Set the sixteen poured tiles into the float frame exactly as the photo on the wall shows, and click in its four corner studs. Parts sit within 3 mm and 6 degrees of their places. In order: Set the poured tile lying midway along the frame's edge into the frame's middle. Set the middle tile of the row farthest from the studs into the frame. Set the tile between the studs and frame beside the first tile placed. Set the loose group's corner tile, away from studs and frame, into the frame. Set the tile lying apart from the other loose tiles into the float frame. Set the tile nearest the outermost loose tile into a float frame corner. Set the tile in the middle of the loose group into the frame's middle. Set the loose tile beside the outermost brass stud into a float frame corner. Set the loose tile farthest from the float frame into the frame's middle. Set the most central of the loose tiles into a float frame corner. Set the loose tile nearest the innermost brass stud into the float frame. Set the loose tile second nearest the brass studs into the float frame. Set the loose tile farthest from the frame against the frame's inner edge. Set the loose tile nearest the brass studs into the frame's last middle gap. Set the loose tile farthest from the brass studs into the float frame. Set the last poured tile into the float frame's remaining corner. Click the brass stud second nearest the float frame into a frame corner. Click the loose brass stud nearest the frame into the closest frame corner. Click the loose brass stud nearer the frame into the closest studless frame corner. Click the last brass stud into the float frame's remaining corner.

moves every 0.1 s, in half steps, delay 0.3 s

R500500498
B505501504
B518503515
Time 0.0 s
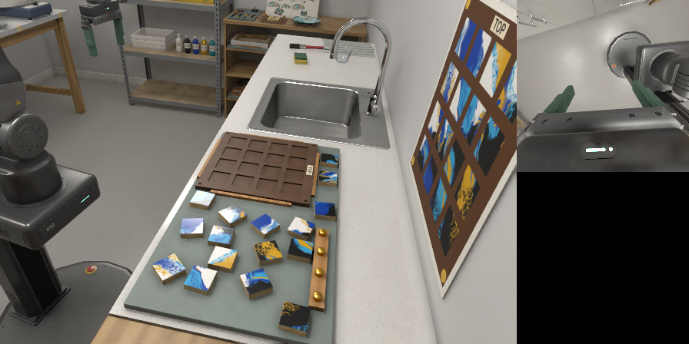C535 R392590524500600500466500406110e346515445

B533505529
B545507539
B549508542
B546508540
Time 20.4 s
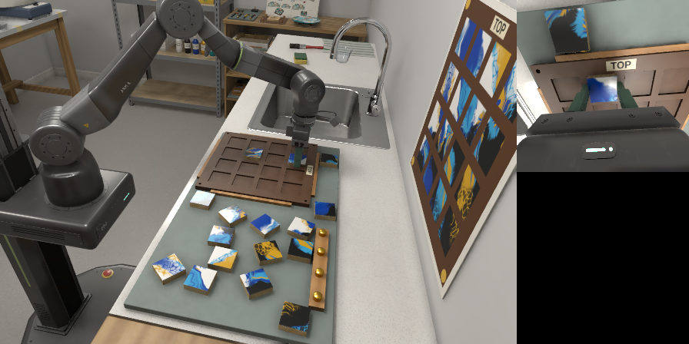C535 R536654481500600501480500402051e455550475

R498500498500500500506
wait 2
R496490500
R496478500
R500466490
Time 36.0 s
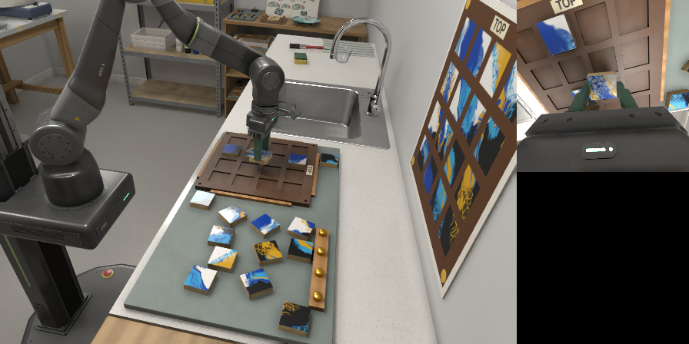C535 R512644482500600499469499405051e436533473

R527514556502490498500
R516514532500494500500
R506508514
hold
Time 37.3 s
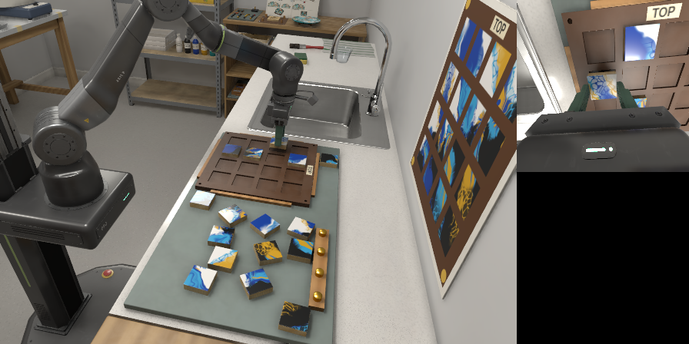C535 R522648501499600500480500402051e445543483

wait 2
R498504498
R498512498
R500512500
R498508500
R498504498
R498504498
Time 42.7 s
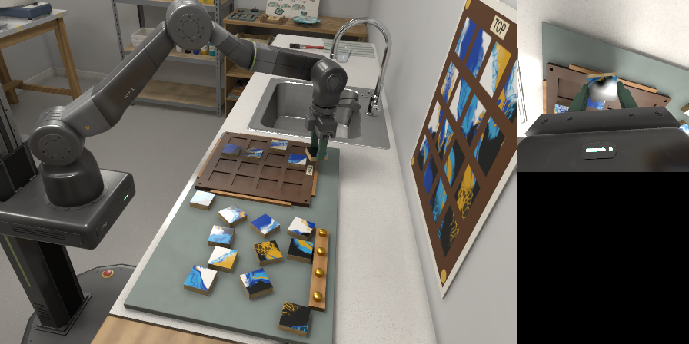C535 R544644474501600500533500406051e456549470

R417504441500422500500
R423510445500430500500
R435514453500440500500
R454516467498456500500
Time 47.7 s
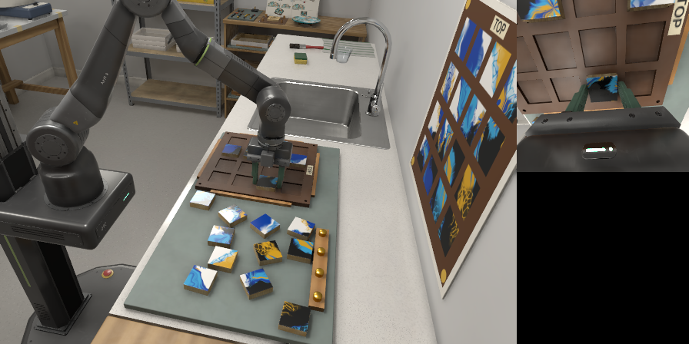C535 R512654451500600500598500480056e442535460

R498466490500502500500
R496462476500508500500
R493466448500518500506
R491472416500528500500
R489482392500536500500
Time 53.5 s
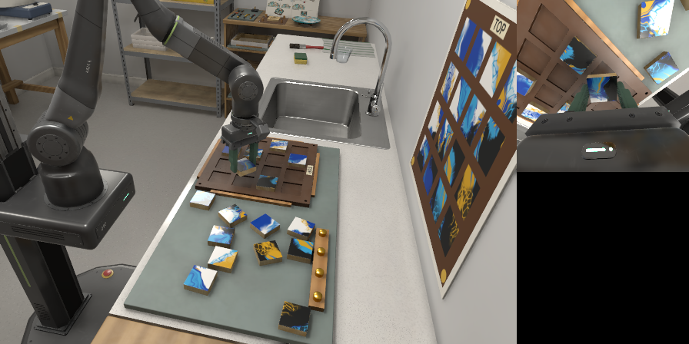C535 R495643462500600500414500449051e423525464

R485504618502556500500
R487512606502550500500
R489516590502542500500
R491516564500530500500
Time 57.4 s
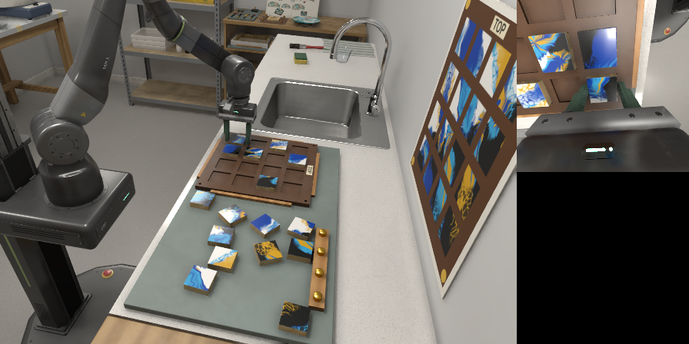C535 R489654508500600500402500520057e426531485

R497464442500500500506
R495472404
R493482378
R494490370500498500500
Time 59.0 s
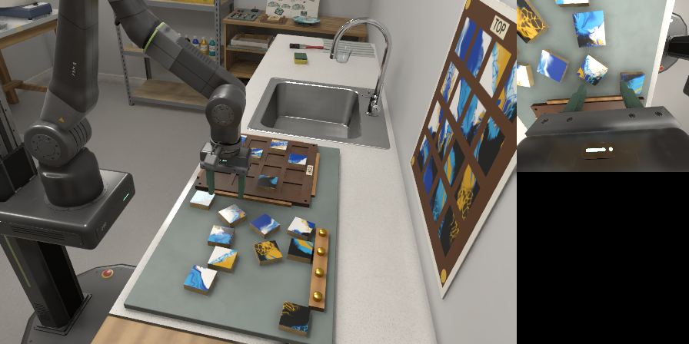C535 R486644418500600501402500518063e423524444

R498512472
R498504490
hold
hold
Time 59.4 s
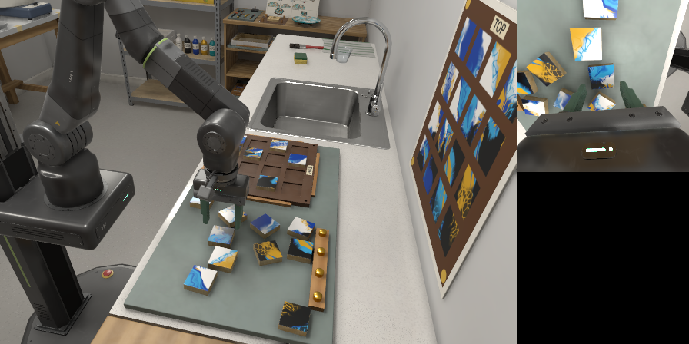C535 R485648402500600500401500517063e427527437

hold
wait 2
R498500504
hold
hold
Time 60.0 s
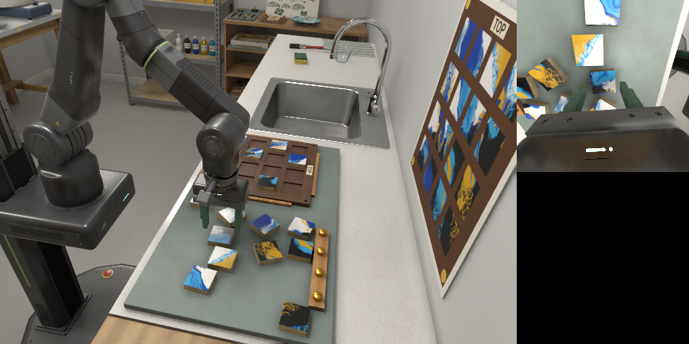C535 R485648401500600500401500517063e427527437

hold
R498516502
R498534502
R498534502
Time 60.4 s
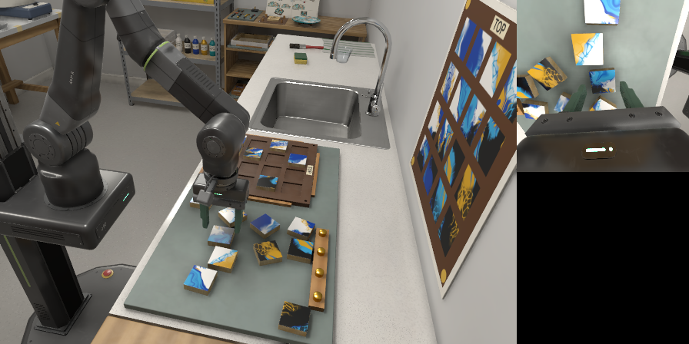C535 R485649402500600500401500517063e427527437

R498522502500500500477
R496510502
R498502500
hold
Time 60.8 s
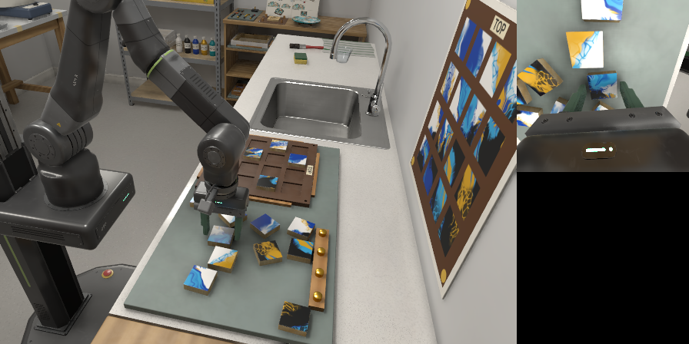C535 R485655402500600500402500517063e431529436

hold
hold
R498496502
R498486502
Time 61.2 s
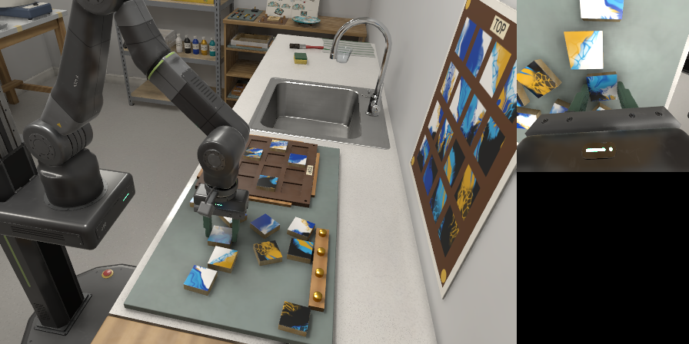C535 R485656402500600500401500517051e432530436

R498474502500498500500
R502464508500490500500
R506456518500476500500
R516458534500454500500
R521468548500436500500
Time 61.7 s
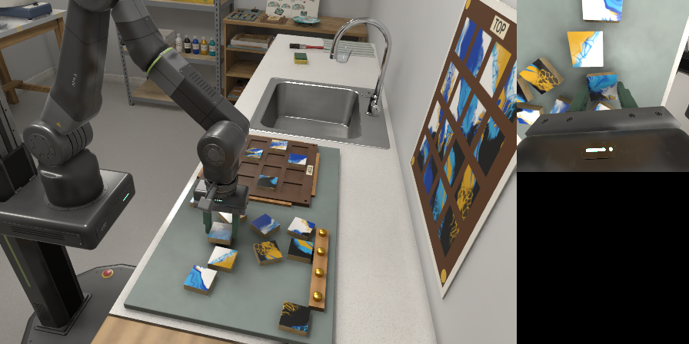C535 R486651402500600500401500514051e429528437

R523480556500426500500
R523490558502422500500
R525496558502422500500
R525498558502422500500
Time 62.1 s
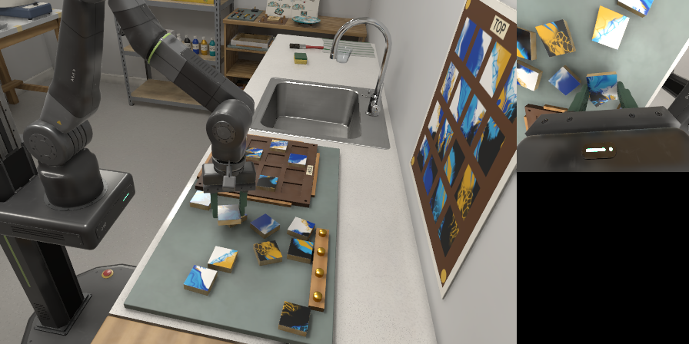C535 R490644412500600499405500469051e426526442

R523498558500422500500
R523498558500422498500
R525498558502422498500
R525498558502422500500
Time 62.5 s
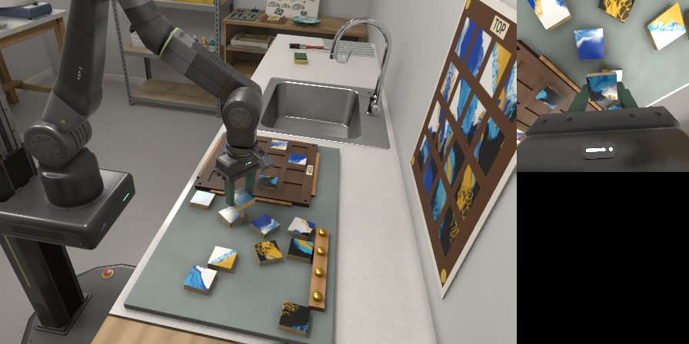C535 R496643425499600500439499421051e428526448

R525500558500422500500
R525500558500420500500
R523498558500420500500
R523498558502422500500
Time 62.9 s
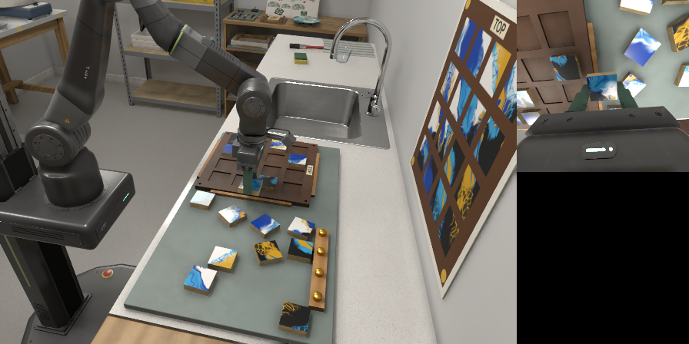C535 R502643438500600500495500400051e431528453

R523498556502422500500
R525500556502422500500
R525502558500422498500
R523504556500422498500
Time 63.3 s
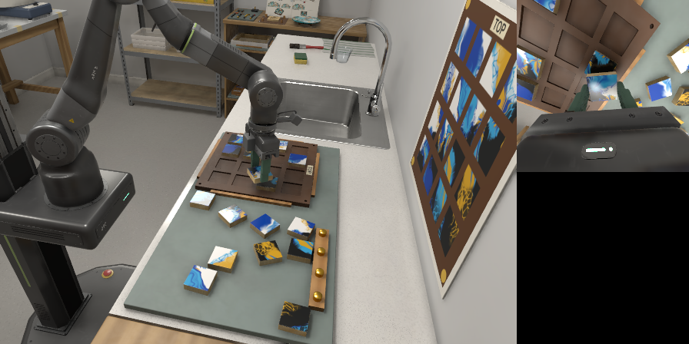C535 R508643451499600500554500416051e434530459

R521510550502430500500
R519514542502440500500
R512516530500458500500
R506512518500476498500
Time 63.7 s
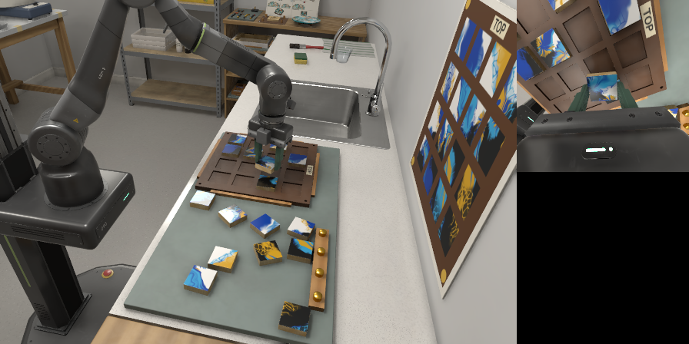C535 R514645464500600500591500459051e438533464

R502506506502488498500
R498502500
R498498498500500500500
hold
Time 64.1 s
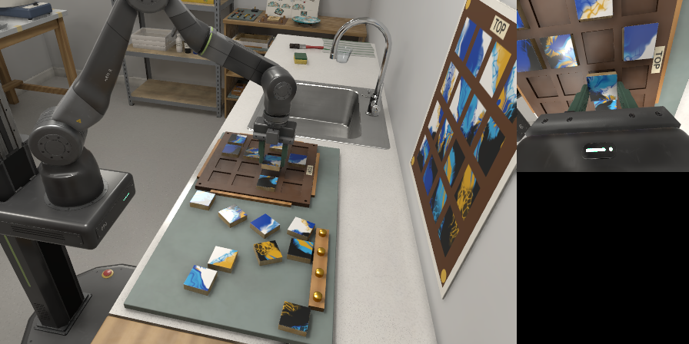C535 R516648468500600500598500481051e440535467

R498498500
hold
hold
hold
hold
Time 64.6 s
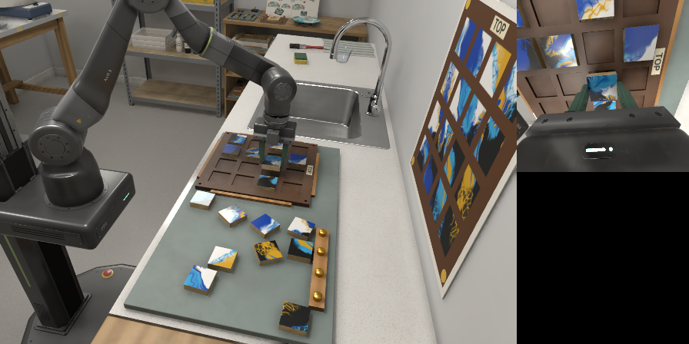C535 R516648468500600500598500481051e441535467

hold
R498498496
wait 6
R496512498
R496526496
R498522496
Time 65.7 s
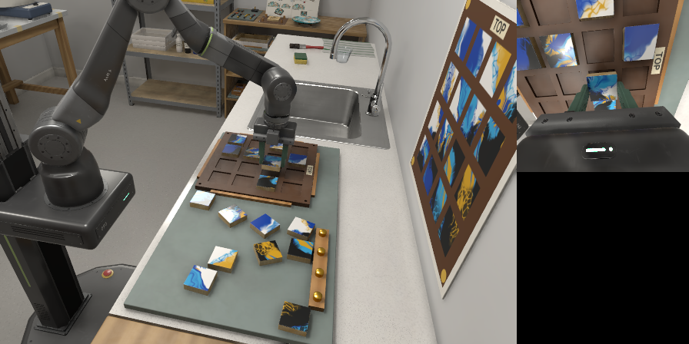C535 R516648468500600500598500481051e441535467

R498510498
R496506500
R498504500
R498504498
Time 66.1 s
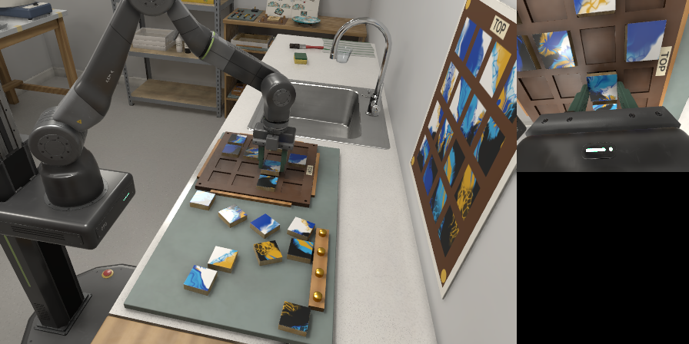C535 R516652468500600500598500480051e443537467

R498504498
hold
hold
R498500500500500500510
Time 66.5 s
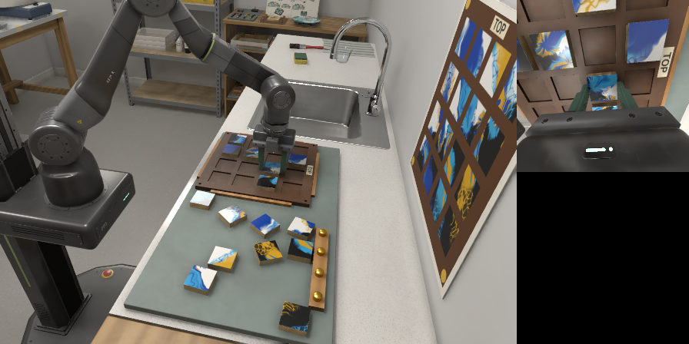C535 R516654467500600500598500481051e443537467

R498500500500500500506
hold
hold
R498492498
R498478498
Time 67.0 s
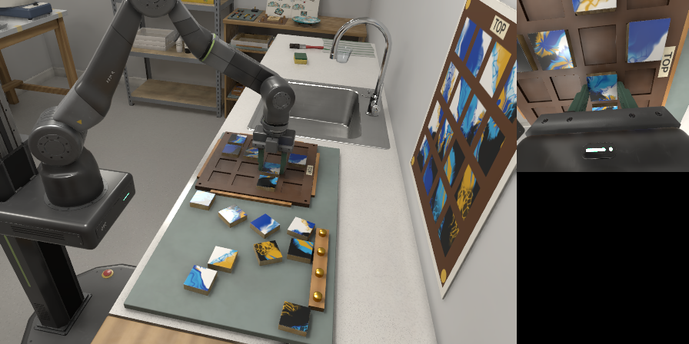C535 R516654468500600500598500480060e443537467

R498466490
R500462474
R503466444500502500506
R503474406
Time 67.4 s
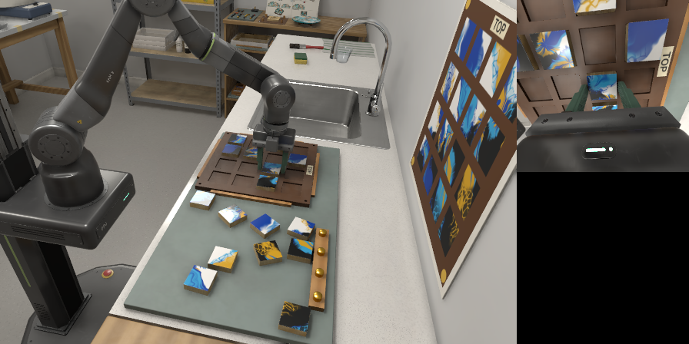C535 R516651467500600500598500481057e441536467

R505482382
R508488374500502500500
R508494372
R506498372500502500500
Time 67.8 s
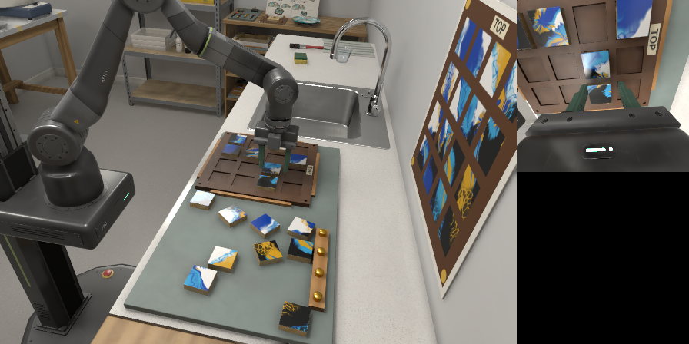C535 R517645452500600500598500480058e440534458

R506500372
R508498372498502500500
R508498374498504500500
R508498374
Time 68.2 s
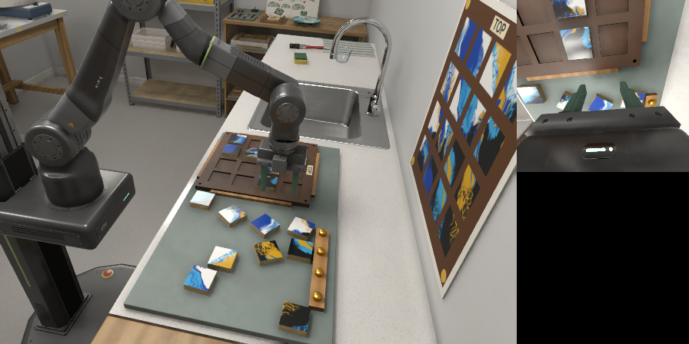C535 R519644423500600501598500478063e444537445

R506500374
R506500374500502500500
R508500374
R508504374498502498500
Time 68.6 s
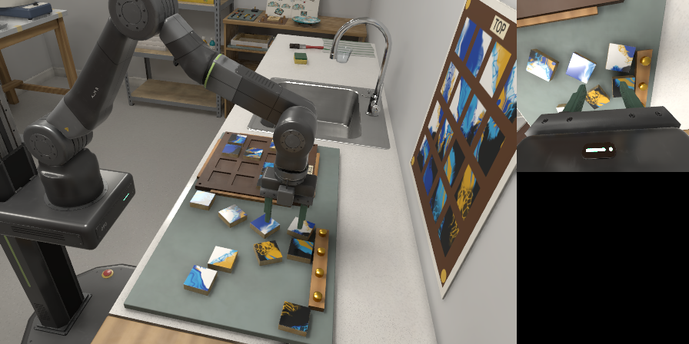C535 R521643395500600500597500476063e448543431

R507508382498504498500
R505514394
R503516418
R503516448
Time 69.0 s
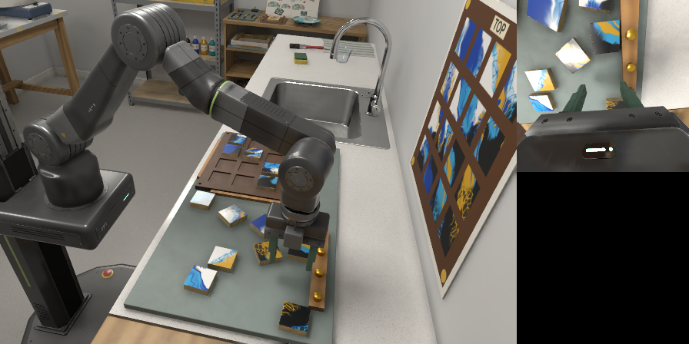C535 R523644367500600501597500475063e453554415

R500510474
hold
hold
hold
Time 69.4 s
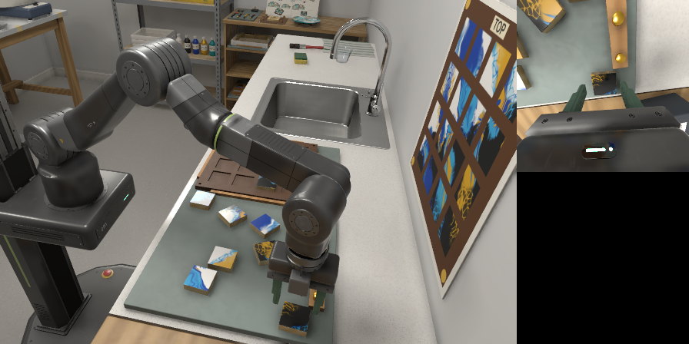C535 R524648350500600501597500474063e456562407

hold
hold
hold
R500498506
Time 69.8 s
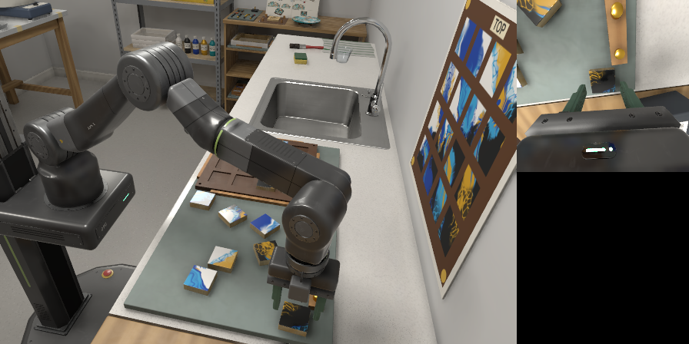C535 R524648350500600500597500474063e456562407

hold
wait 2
R500516504
R500532506
R500532504
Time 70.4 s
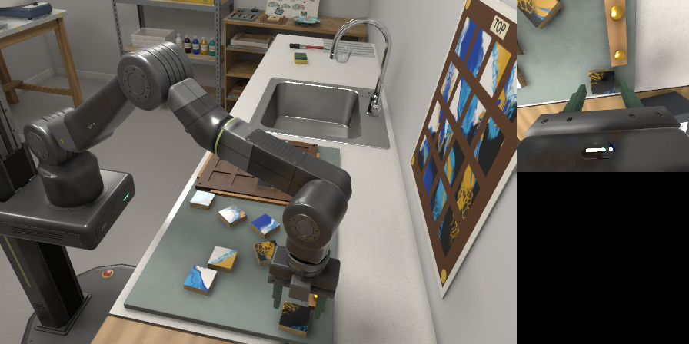C535 R524649350500600500597500474063e456562408

R498522502500500500477
R498512502
hold
hold
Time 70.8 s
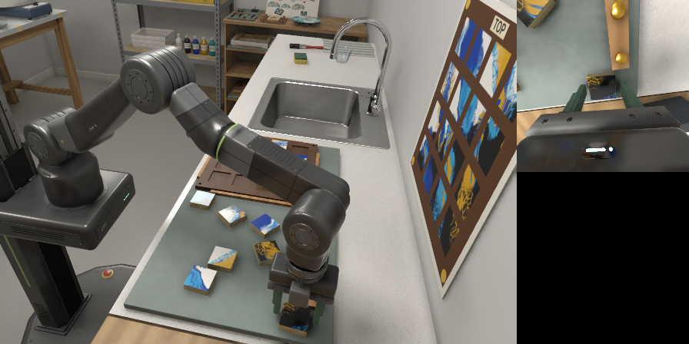C535 R524654351500600500597500474063e458564407

hold
hold
R498496502
R498486502
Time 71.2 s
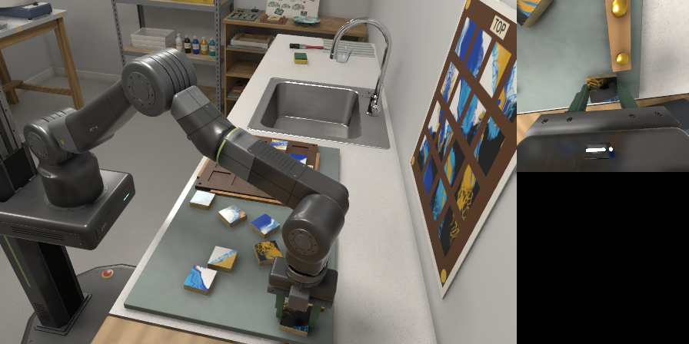C535 R524656351500600500597500474051e458565407

R496474504500502500500
R492462516500510500500
R488454532500524500500
R477456558498544500500
R465468580498564502500
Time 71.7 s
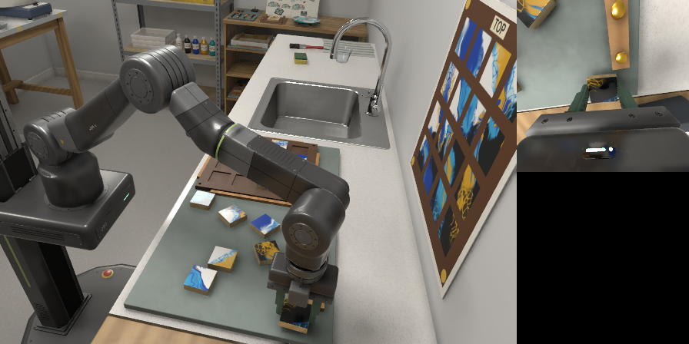C535 R523651352500600501596500471051e456562408

R461478592500574500500
R459488594500576500500
R459494596500578500500
R459496596502578500500
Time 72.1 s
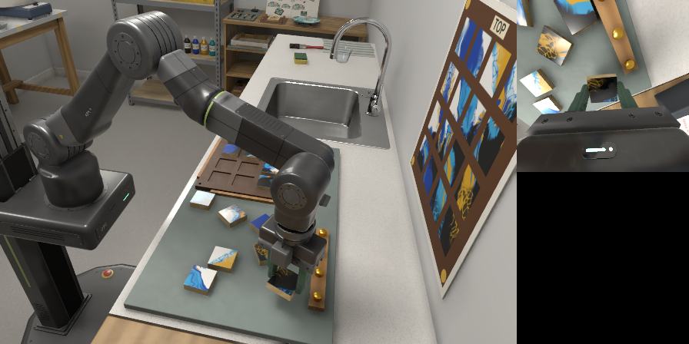C535 R516644370500600500569499427051e449548418

R459498596502578502500
R459498596500578502500
R461498596500578500500
R459498596500578500500
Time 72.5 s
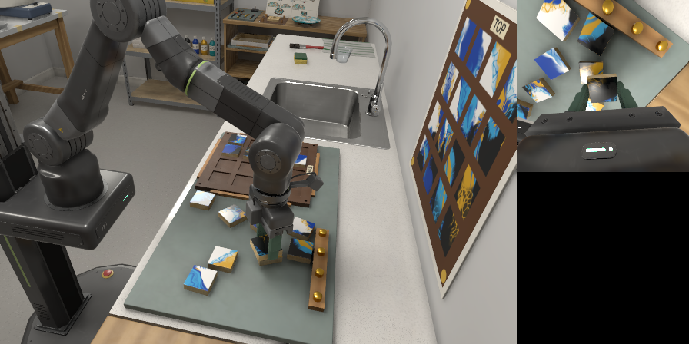C535 R508643388500600500523500403051e440537430

R459498594500578500500
R461498594500578500500
R459498594502578500500
R459498594502578500500
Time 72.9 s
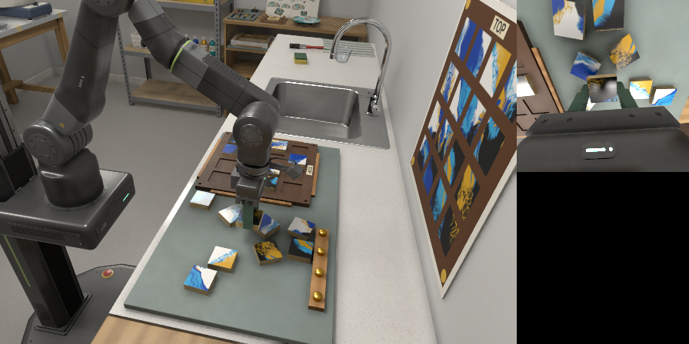C535 R500643410500600499464499407051e432529441

R459498594500578500500
R461498594500578500500
R461502594500578500500
R459506592502578500500
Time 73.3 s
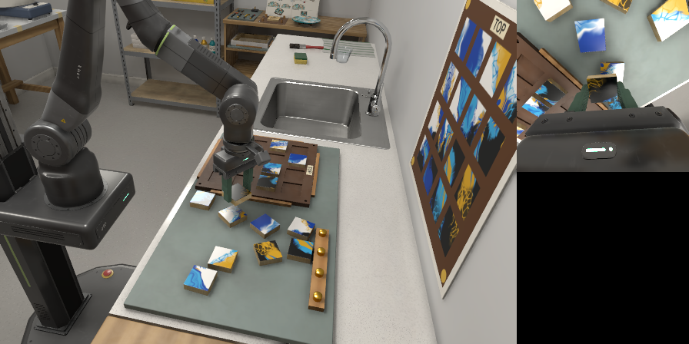C535 R491643430500600499418499443051e424524450

R463510584502570500500
R469514572500560500500
R477516550500544500500
R486514530502526500500
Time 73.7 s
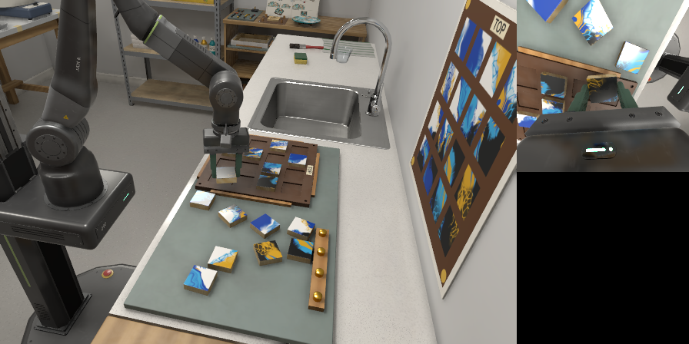C535 R483645451500600500400500496051e417521458

R494508512502512500500
R498502502
hold
hold
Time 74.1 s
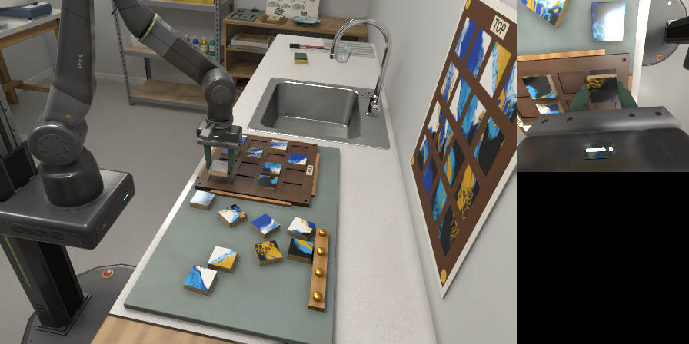C535 R479648458500600500402500519051e416521461

hold
hold
R498500496
hold
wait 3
